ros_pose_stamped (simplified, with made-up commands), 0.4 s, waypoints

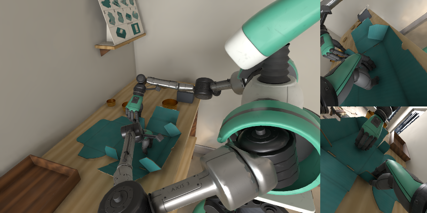R 593 -119 48, 1 1 -100, -10 99 1, 0, tips 15 39 126, 21 55 127, 4 54 126, -12 53 122, -28 54 109. L 457 19 16, 1 -1 -100, -18 98 -2, 28, tips 15 -29 122, 21 -72 124, 4 -72 125, -12 -76 122, -28 -78 110. Base. Camera 126 541 628, 38 -76 -52, -90 -44 -1
right_pose: {position: {x: 0.5927, y: -0.1195, z: 0.0479}, orientation: {x: -0.050, y: 0.999, z: 0.007, w: 0.007}}
right_gripper: {position: 0.0002}
right_thumb: {thumb_x: 0.0153, thumb_y: 0.0389, thumb_z: 0.1256}
right_index: {index_x: 0.0214, index_y: 0.0545, index_z: 0.1265}
right_middle: {middle_x: 0.0038, middle_y: 0.0536, middle_z: 0.1259}
right_ring: {ring_x: -0.0124, ring_y: 0.0532, ring_z: 0.1219}
right_little: {little_x: -0.0281, little_y: 0.0537, little_z: 0.1095}
left_pose: {position: {x: 0.4566, y: 0.0190, z: 0.0162}, orientation: {x: -0.092, y: 0.996, z: -0.007, w: 0.006}}
left_gripper: {position: 0.0279}
left_thumb: {thumb_x: 0.0151, thumb_y: -0.0291, thumb_z: 0.1224}
left_index: {index_x: 0.0208, index_y: -0.0716, index_z: 0.1243}
left_middle: {middle_x: 0.0043, middle_y: -0.0724, middle_z: 0.1246}
left_ring: {ring_x: -0.0122, ring_y: -0.0757, ring_z: 0.1215}
left_little: {little_x: -0.0276, little_y: -0.0776, little_z: 0.1097}
base: {forward: 0.0000, left: 0.0000, turn_left: 0.000}

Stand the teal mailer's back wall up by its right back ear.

right_pose: {position: {x: 0.5860, y: -0.1186, z: 0.0531}, orientation: {x: -0.050, y: 0.999, z: 0.007, w: 0.013}}
right_gripper: {position: 0.0000}
right_thumb: {thumb_x: 0.0170, thumb_y: 0.0610, thumb_z: 0.1158}
right_index: {index_x: 0.0202, index_y: 0.0431, index_z: 0.1213}
right_middle: {middle_x: 0.0047, middle_y: 0.0502, middle_z: 0.1229}
right_ring: {ring_x: -0.0125, ring_y: 0.0470, ring_z: 0.1201}
right_little: {little_x: -0.0271, little_y: 0.0512, little_z: 0.1095}
left_pose: {position: {x: 0.4551, y: 0.0232, z: 0.0014}, orientation: {x: -0.092, y: 0.996, z: 0.003, w: 0.002}}
left_gripper: {position: 0.0407}
left_thumb: {thumb_x: 0.0150, thumb_y: -0.0193, thumb_z: 0.1244}
left_index: {index_x: 0.0208, index_y: -0.0739, index_z: 0.1253}
left_middle: {middle_x: 0.0042, middle_y: -0.0743, middle_z: 0.1255}
left_ring: {ring_x: -0.0121, ring_y: -0.0758, ring_z: 0.1215}
left_little: {little_x: -0.0277, little_y: -0.0777, little_z: 0.1097}
base: {forward: 0.0000, left: 0.0001, turn_left: 0.000}
